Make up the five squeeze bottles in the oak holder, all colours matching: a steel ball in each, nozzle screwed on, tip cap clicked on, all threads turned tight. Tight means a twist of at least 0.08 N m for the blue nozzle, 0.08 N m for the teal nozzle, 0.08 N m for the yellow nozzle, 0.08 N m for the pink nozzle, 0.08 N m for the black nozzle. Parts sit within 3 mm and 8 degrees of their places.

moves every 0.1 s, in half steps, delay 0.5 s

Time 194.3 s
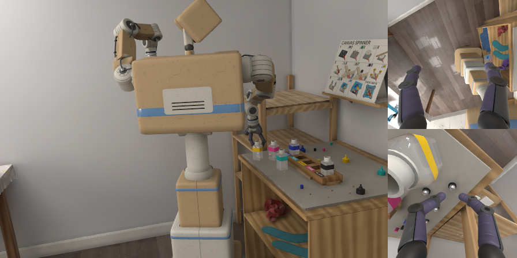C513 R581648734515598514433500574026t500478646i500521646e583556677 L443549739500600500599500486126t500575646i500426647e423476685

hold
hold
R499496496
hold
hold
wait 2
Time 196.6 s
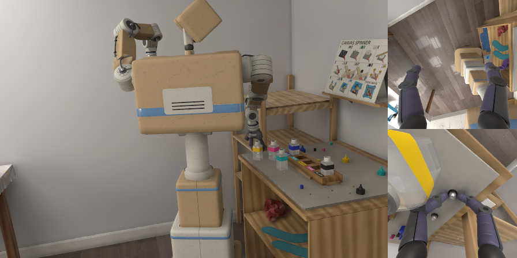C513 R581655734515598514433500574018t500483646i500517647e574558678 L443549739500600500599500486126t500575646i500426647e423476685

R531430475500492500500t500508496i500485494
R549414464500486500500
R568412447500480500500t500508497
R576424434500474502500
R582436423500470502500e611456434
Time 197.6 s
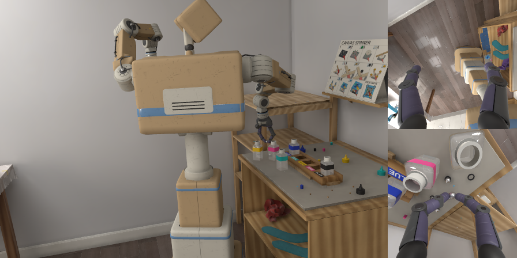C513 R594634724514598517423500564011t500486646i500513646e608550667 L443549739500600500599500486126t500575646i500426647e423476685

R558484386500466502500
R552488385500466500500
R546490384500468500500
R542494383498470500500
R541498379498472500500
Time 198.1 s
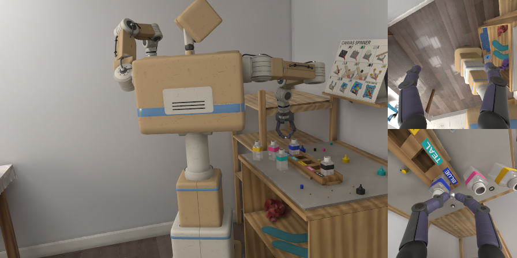C513 R614625699509598520408501539011t500486646i500513646e632538642 L443549739500600500599500486126t500575646i500426647e423476685

R537500379500476500500
R533502380500484500500
R531506381500490500500
R528508385e469468430
R524510399
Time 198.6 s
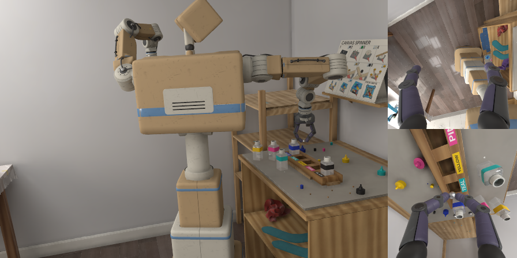C513 R628622669503598521401500510011t500486646i500513646e639529608 L443549739500600500599500486126t500575646i500426647e423477686

R515510425
R508508451
R502504476
hold
hold
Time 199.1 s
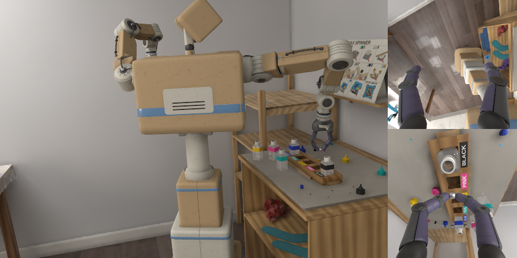C513 R638624638500598521400501496011t500486646i500513646e633516584 L443549739500600500599500486126t500575646i500426647e423477686

hold
hold
hold
hold
R495498503
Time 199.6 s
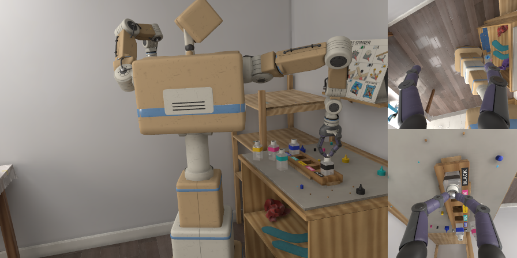C513 R640626627500598521400500496011t500486646i500513646e630514578 L443549739500600500599500486126t500575646i500426647e423477686

hold
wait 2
R498498502
R497498504
R497500506
R497500506
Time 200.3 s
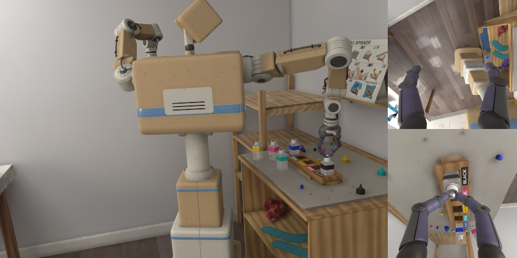C513 R640627627500598521400500497011t500486646i500513646e630514579 L443549739500600500599500486126t500575646i500426647e423477686

hold
hold
hold
Rt500504499i500493498
R498496500t500499500i500499500
Rt500498500i500502500
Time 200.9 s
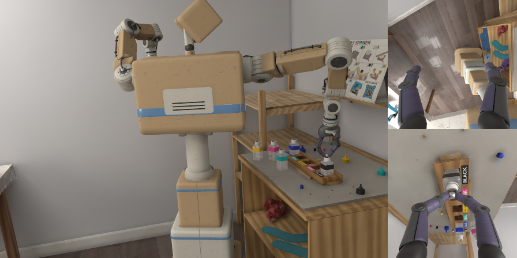C513 R640627629500598521400500496010t500486646i500513646e631515579 L443549739500600500599500486126t500575646i500426647e423477686

R497496495500498500500t500496500i500504500
R499492482498494500500t500495500i500507500
R502490464498486498500t500496500
R511492439495464493500
R518500418492444488500t500496500i500505500
R529512412488428488500t500490500i500511500
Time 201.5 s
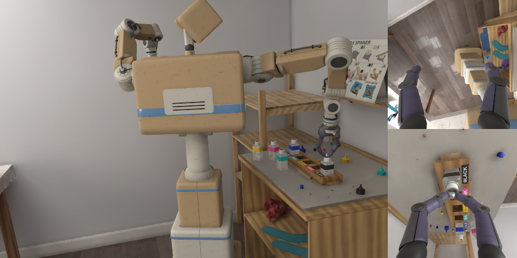C513 R640627629500598521400500496013t500484646i500514647e631515580 L443549739500600500599500486126t500575646i500426647e423477686

R539524413486418487500i500510500e508502514
R548538421486414489500e520518528
R551546430485416491500e526528539
R551548438487422494500t500499500
R548548445489434496500
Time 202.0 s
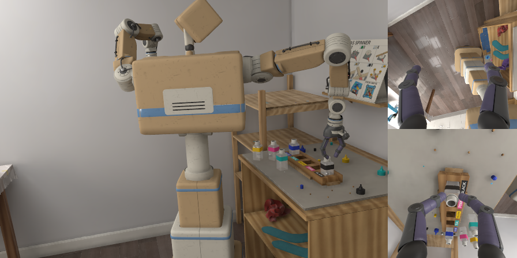C513 R642626617499599517404504472025t500479646i500521647e628511577 L443549739500600500599500486126t500575646i500426647e423477686

R535540459492458497500
R521528473496478497500
R508512487498492498500
hold
hold
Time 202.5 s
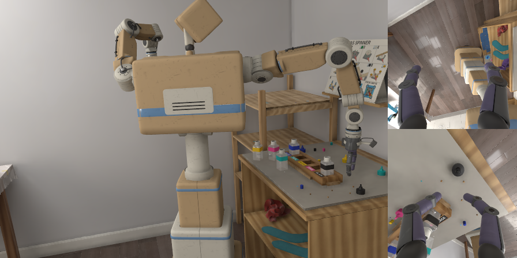C513 R655637597499600504450503414044t500469646i500530647e633515584 L443550739500600500599500486126t500575646i500426647e423477686

hold
hold
R496512497
R496526497
R498534498e512536539
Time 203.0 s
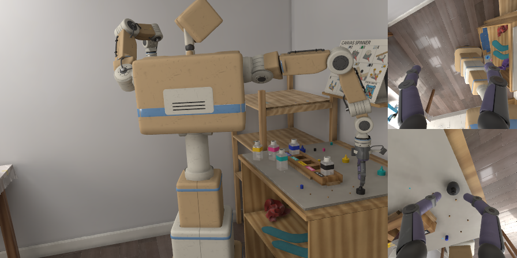C513 R661644590500600500469500405045t500469646i500531647e636522590 L443549739500600500599500486126t500575646i500426647e423477686

R498534498e511538542
R496530497
R496524497t500506500i500495500
R498514498
Ri500495500
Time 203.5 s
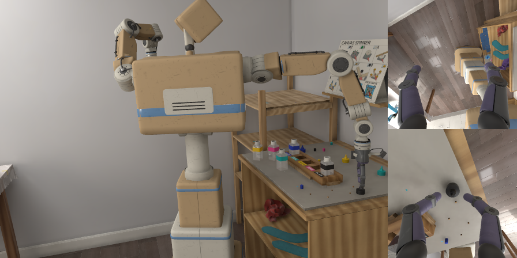C513 R661648590500600500469500405045t500469646i500531647e637524592 L443549739500600500599500486126t500575646i500426647e423477686

Rt500506500i500495500
R498498500t500505500i500495500
Rt500506500i500495500
R496496499500498500500t500503499i500494499
R495480503500490500500t500508497i500486496
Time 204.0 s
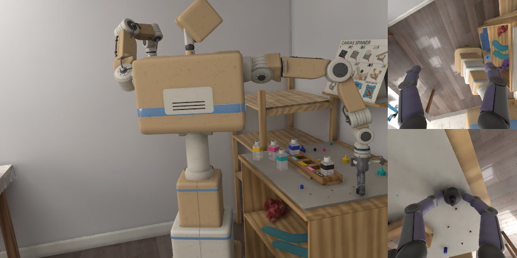C513 R661655590500600500469500405036t500474646i500527647e638533600 L443549739500600500599500486126t500575646i500426647e423477686

R492458511500478500500t500513495i500479492e498454477 Le502502500
R483436526500456500500t500514494i500478491e495432471 Le502502500
R475426540500434500500t500515495i500478492
R467428553502420500500
R464434557500412500500t500515495
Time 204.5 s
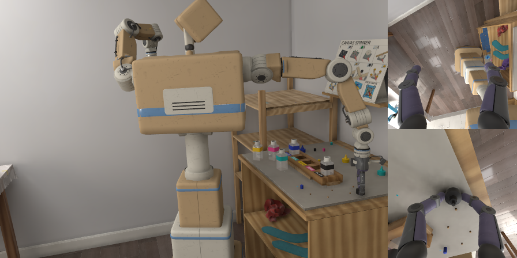C513 R660655590500600500470500404030t500478647i500525647e638533600 L443549739500600500599500486126t500575646i500426647e423477686

R461444560500408500500
R459450564500408502500
R456456567500410502500
R455458573500412502500
R457468572500424500500
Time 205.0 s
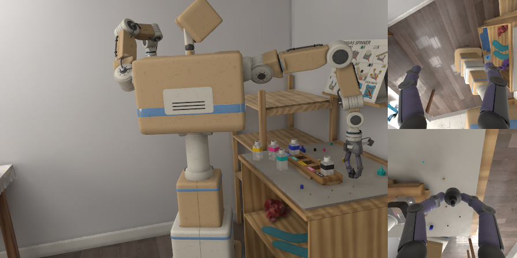C513 R655638600501600500522500402028t500479646i500523646e636516593 L443549739500600500599500486126t500575646i500426647e423477686

R464478565500442500500
R475490549502468502500
R485498530502488502500
R491502515
R495502505
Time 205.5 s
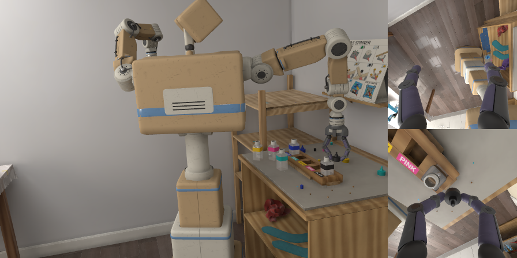C513 R644627618501600500586499450028t500479646i500523646e634507594 L443549739500600500599500486126t500575646i500426647e423477686

R496500499500500500500
hold
hold
hold
hold
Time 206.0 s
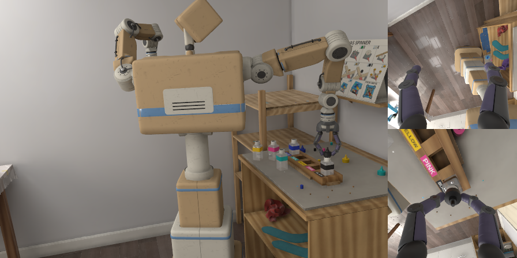C513 R640626628500600500595500469028t500479646i500523646e636509597 L443549739500600500599500486126t500575646i500426647e423477686

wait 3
R498500498
R498504498
R498504498
R498502498
R498500498
R498502498
R496504499
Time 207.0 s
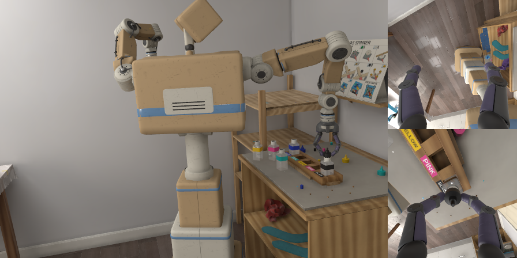C513 R640626628500600500595500469028t500479646i500523646e636509597 L443549739500600500599500486126t500575646i500426647e423477686

R496506499
hold
hold
R498500498500544500500
R498500498500590500500e501512494
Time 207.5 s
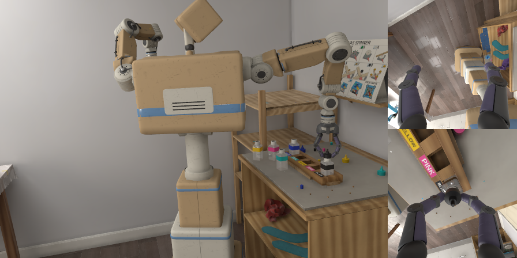C513 R640628628500600500595500469028t500479646i500523646e636510598 L443549739500600500599500486126t500575646i500426647e423477686

R498500498500612500500
R498500498500614498500
R498500498500612500500
R498500498500612500500
R498500498500612500500
